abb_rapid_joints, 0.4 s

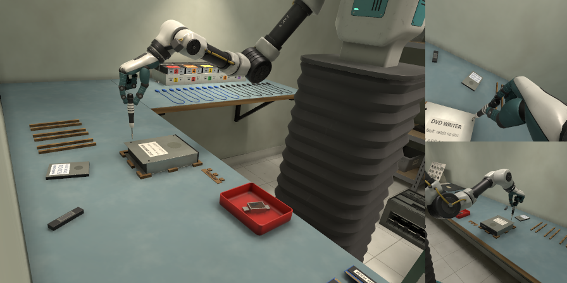R joints 17 23 93 11 -67 24, 549 -397 971, 14 4 -99, 93 -35 12, 2, tips 23 37 124, 18 63 126, 6 45 63, -10 43 56, -21 38 54. Torso joints 456. Base. Camera 968 363 1226, -65 -65 -40, -73 67 9
MoveAbsJ [16.6,23.2,92.8,11.1,-66.6,23.9], vmax, fine, tool0;
g_MoveTo 1.8;
Set_thumb [22.7,37.4,124.0];
Set_index [18.0,63.2,125.8];
Set_middle [6.5,45.1,62.5];
Set_ring [-9.8,42.9,55.9];
Set_little [-20.8,38.4,54.2];
Set_torso [456.4];
Set_base [0.0,0.0,0.0];

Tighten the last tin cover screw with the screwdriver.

MoveAbsJ [15.9,22.3,92.8,8.8,-65.3,23.6], vmax, fine, tool0;
g_MoveTo 0.0;
Set_thumb [22.2,58.3,115.2];
Set_index [20.1,39.5,116.6];
Set_middle [6.5,44.4,63.3];
Set_ring [-10.0,43.0,55.5];
Set_little [-19.9,38.7,54.3];
